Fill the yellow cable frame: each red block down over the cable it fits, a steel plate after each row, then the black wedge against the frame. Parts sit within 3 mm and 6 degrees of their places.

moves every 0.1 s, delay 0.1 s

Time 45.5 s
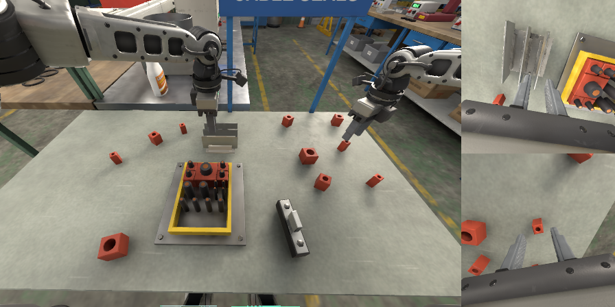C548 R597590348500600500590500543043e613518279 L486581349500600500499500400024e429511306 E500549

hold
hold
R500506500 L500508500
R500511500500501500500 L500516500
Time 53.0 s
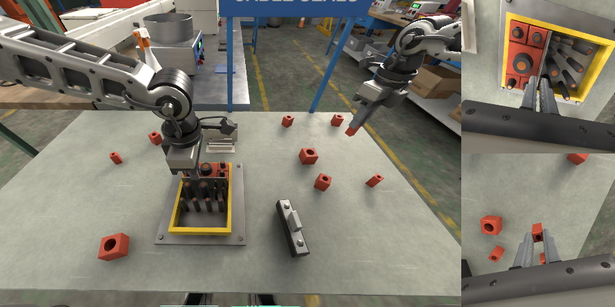C548 R587573344500600501593500537017e613509276 L477584309500600500498500400012e410504296 E500549

R444494477499506500500 L474492509500513500500
R443499476499506500500 L459496516500518500500
R443500477500507501500 L447498520500520500500
R443500477500507501500e481487515 L442499521500521500500e461512470
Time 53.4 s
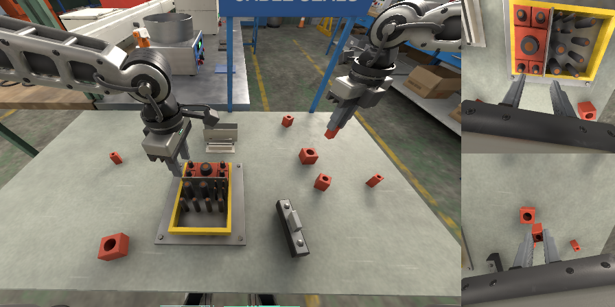C548 R566570335501600500596499529017e611506278 L467580313500600500481500402043e401505291 E500549

R444500476499506500500e476485517 L440500521500521500500e467511470
R444500477499506500500e473486519 L441500522500521501500e473511472
R444501477500507501500e469487520 L441501521500521501500e479512475
R444500477500507501500 L441501521500522501500
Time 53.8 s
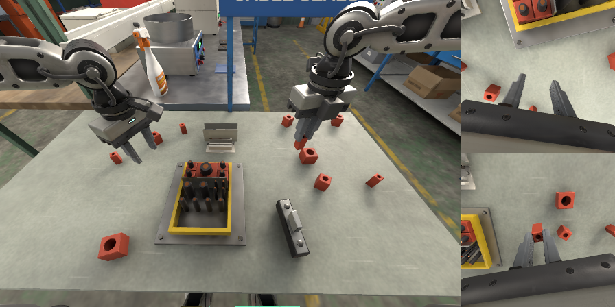C548 R541570325501600500598499520017e600500286 L441580323500600500452501412043e386511278 E500549

R444500477500506501500 L442503521500522501500
R444501476500506501500 L447511520500521501500
R444501477500507500500 L455519517500521500500
R447504478500507500500 L472521510500518500500
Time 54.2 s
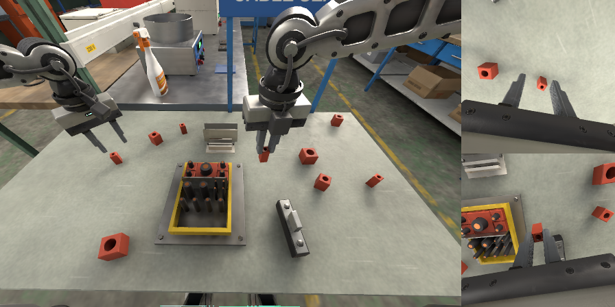C548 R517570314500600500599500510017e583495295 L416582332500600500427500432043e379516270 E500549

R453508480499506501500e455495509 L488518505500514501500
R468510486500505501500e467499506 L498510502500509501500
R483511493500504501500e482502504 L501503501
R493507498500503501500
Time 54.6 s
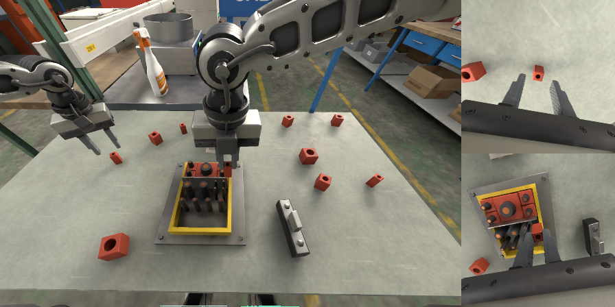C548 R497573306501600500600499501017e564493299 L408590334500600500414500449043e379519270 E500549

hold
hold
R501500500
R501501500 L500501500
R501505500 L500506500
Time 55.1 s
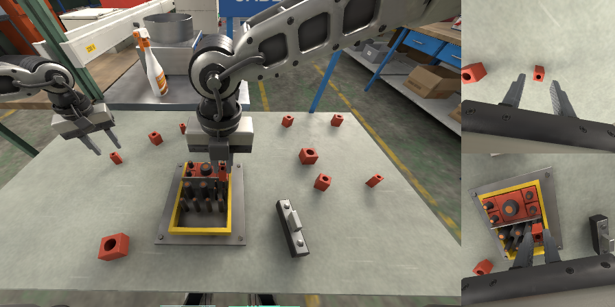C548 R495575305500600500600500498017e562494300 L408590334500600500414500450043e379519270 E500549

R501510500 L499512499
R501512500 L499513499501499500500
R500513500 L499511500
R500514500 L500508500500500500500
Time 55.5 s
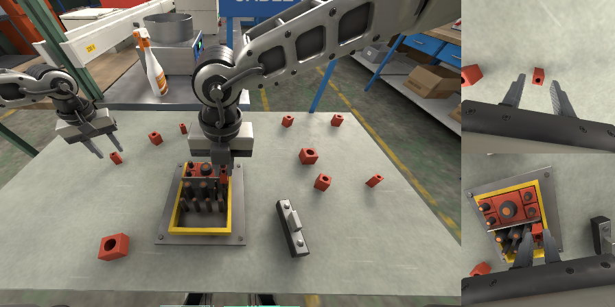C548 R495579305500600500600500499017e562495300 L408594334500600500414500449043e379521270 E500549

R500516500 L500505500500500500467
R501515500 L500502500500500500500
R501512500
R501508500
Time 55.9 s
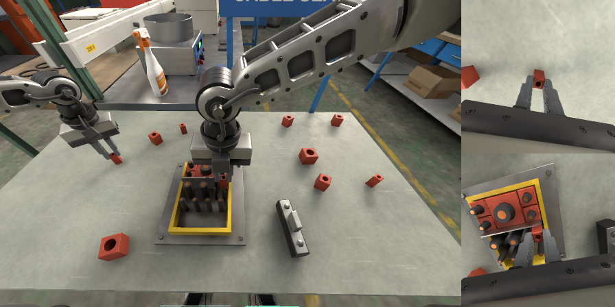C548 R495585305500600500600500499017e560498302 L408596334500600500414500449018e379522271 E500549

hold
L500500500500500500492
hold
R501500500500500499510 L500498500
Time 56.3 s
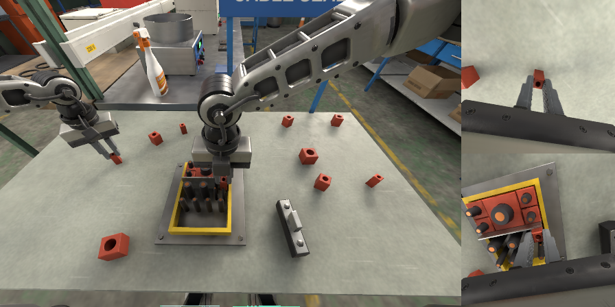C548 R495587305499600500600501499017e560499303 L408596334500600500414500449017e379522271 E500549

R501500500500500499506 L500487500e500492498
L502472500
R500497500 L508456498500503500500
R501493500500500500540 L516448495500507500500
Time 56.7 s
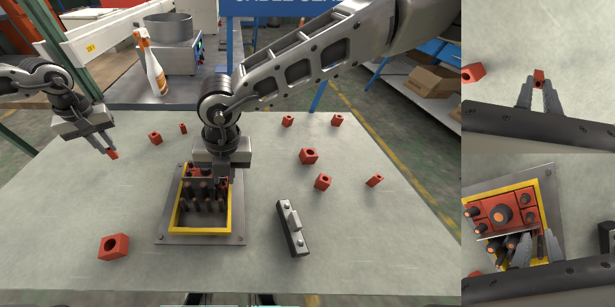C548 R495587305500600500600500499023e560499302 L408588334500600501414500449017e379519270 E500549

R509488504 L531455489499509500500
R520485510500499500500 L547470483499509500500
R537487518 L556485481500509500500e511486513
R551492524500499500500 L559495480500510500500e515485518
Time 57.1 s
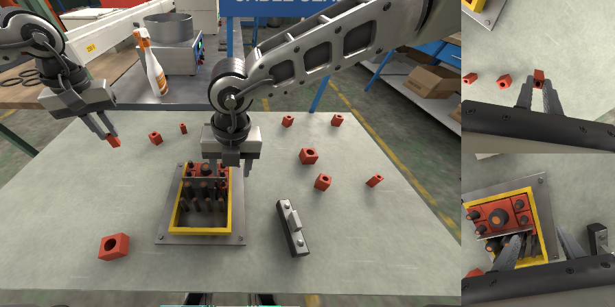C548 R502581308500600500600500499063e565497301 L424571329500600501408500461017e380513270 E500549

R558497527 L560500479499510500500e518488522
R559499527500499500500 L560501479499509499500e523488525
R558499527 L560500479500509499500e528487527
R558500527500499499500 L560500479500510500500e533487529
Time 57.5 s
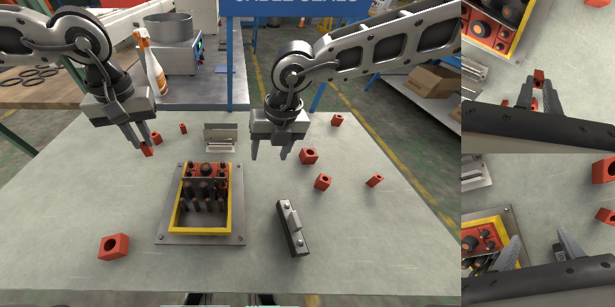C548 R527580320500600500600500501063e587499295 L450570319499600500403499475017e388507279 E500549

R558501527500499499500 L560501480500510499500e540488530
R557503527500499500500 L560502480500509499500e543489528
R553511525500499500500 L557504480500509499500e546493526
R545519521e518523492 L551507482499509499500e544497523
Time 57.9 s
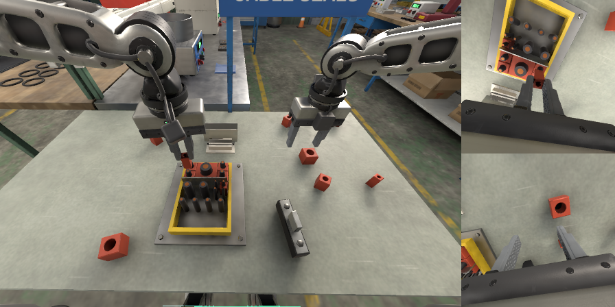C548 R552581332499600500600501502063e602504286 L477571310499600501401499490017e406501292 E500549

R528521513500499499500e511521498 L535510489499508499500
R512519506 L519512494500507500500
R502510502 L506508498
R499503500
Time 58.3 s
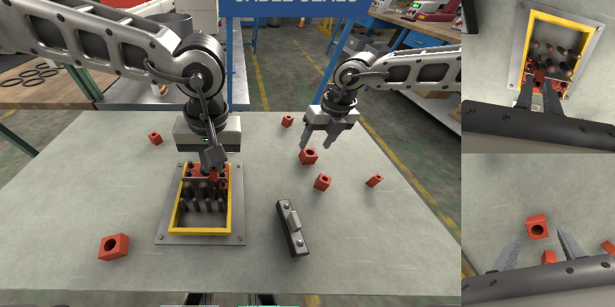C548 R563590336500600499600500503063e607512284 L490575305499600500400499501017e421501300 E500549

R499500500501500500500 L500500500500500499500
hold
R500501500 L499501500
R499506500 L499505500
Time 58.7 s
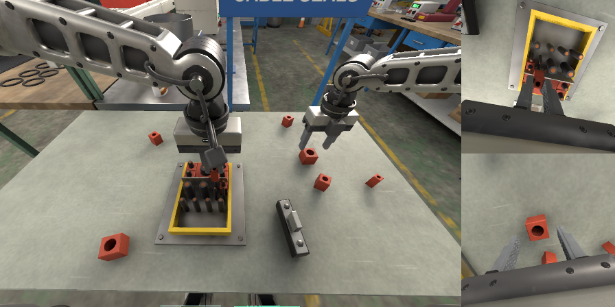C548 R563590337500600500600500503063e607512285 L490576305500600500400500501017e421502300 E500549

R499511499 L499509500
R499513499 L500511500
R500512499 L500512500
R500508500 L500515500
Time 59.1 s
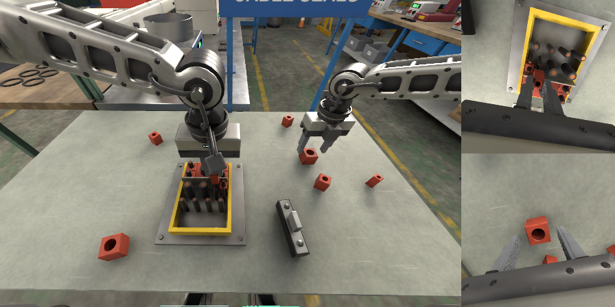C548 R562595336500600500600500503063e607514285 L490579305500600500400500501017e421504301 E500549

R500505500500500500466 L500516501
L500514500
L500512500
L500507500
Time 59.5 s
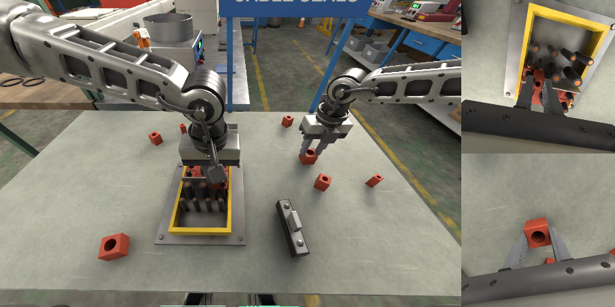C548 R562596336500600500600500503036e607515286 L490586305500600500400500501017e422507302 E500549

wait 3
R500500500500500500504
hold
hold
L500500500500500500510
L500500500500500500506
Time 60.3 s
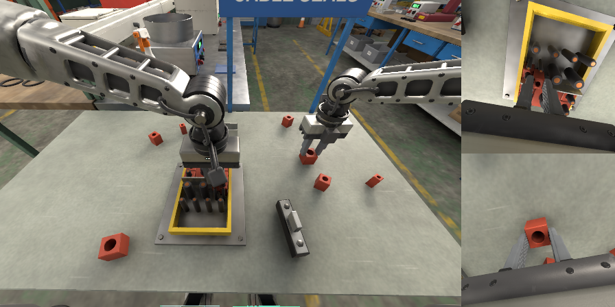C548 R562596336500600500600500503036e607515286 L490587305500600500400500501018e422508303 E500549

hold
hold
R500493500 L500498500
R500480500 L500496500
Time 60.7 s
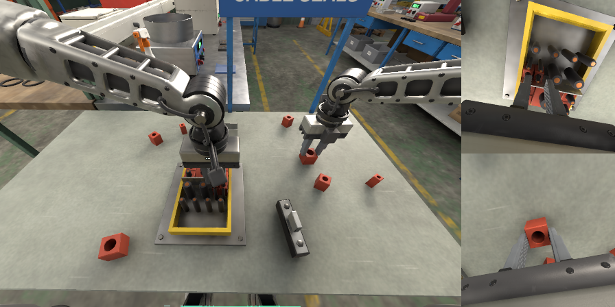C548 R562595336500600500600500503036e607514286 L490587305500600500400500501023e422508303 E500549

R496464498 L496491498498499500540
R490450496 L490485494495497500500
R478449491e493476497 L479483487492496500500
R461461484e485476504 L465487478491495500500e463496482
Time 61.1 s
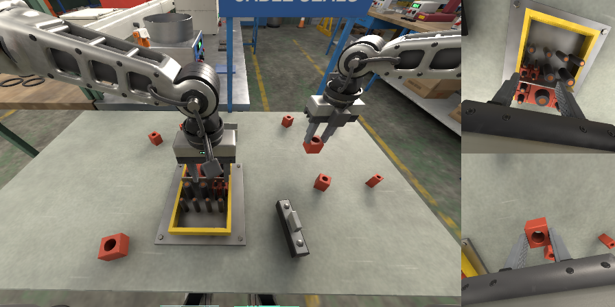C548 R559579335500600501600500503036e608510283 L487582304500600495400500498063e419507301 E500549

R449477479500501500500e479481511 L456492472490494499500e454500475
R444490477e473485516 L452497470490494499500e451506470
R443498476499501500500e468487519 L452500469489494500500
R442500475e463489520 L452500470489494499500
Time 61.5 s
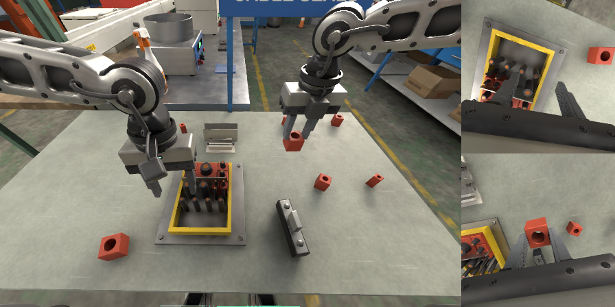C548 R534570324501600500600499502036e595499290 L465579290503598479401500488063e395508287 E500549

R441501476500501501500e460490519 L452501470490494499500
R442500476e456490517 L452503470490494499500
R442500476 L455509471490494499500
R442500476500501500500 L460517474490494499500
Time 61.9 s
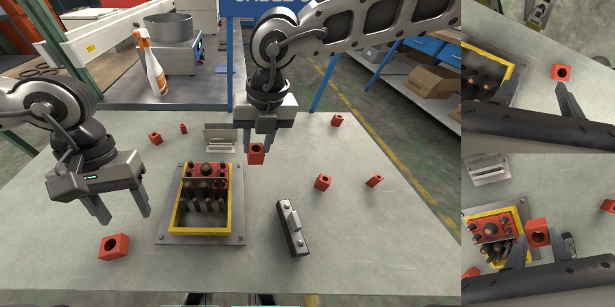C548 R511570315500600500600500501036e581496296 L447580278508594466402501480063e380515270 E500549

R444502477 L470521481490495499500
R447506478500501501500 L484520491492496499500
R459509482 L495514497495497499500
R475512489 L499506500
